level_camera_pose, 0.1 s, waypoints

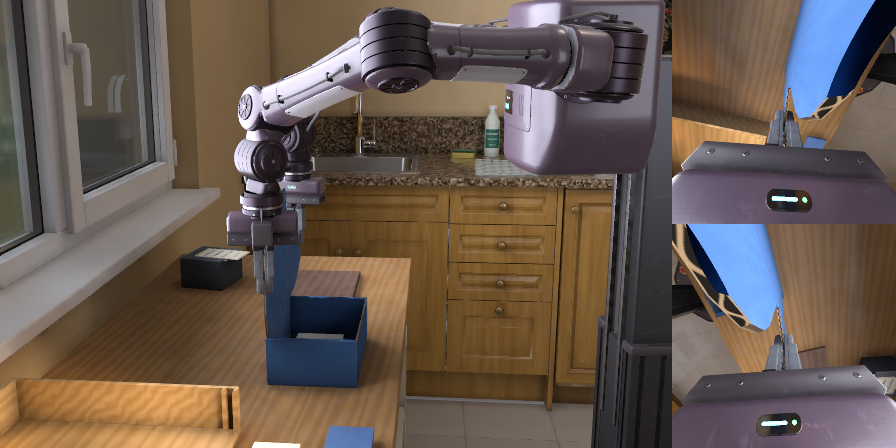R -82 393 1587, 0 100 0, -96 0 29, 2. L -120 394 1262, 0 100 0, 100 0 5, 2. Base. Camera 588, 0 23 97, 100 1 0
R479598647500600500404500529002 L470598566500600500600500505002 B500500500

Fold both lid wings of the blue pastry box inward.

R481598646500600500410500543000 L472598566500600500598500521000
